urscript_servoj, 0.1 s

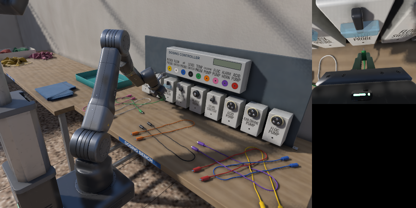R joints -28 43 83 -35 27 55, 693 205 63, 56 0 -83, 0 -100 0, 13. Torso joints 395. Base. Camera -241 -637 615, 65 63 -43, 70 -71 1
servoj([-0.4807, 0.7579, 1.4454, -0.6126, 0.4686, 0.9684])
rq_move(224)
set_torso([0.395])
set_base([0.000, 0.000, 0.0000])

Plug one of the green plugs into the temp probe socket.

servoj([-0.4707, 0.7783, 1.3990, -0.5809, 0.4857, 0.9249])
rq_move(255)
set_base([0.000, 0.000, -0.0002])
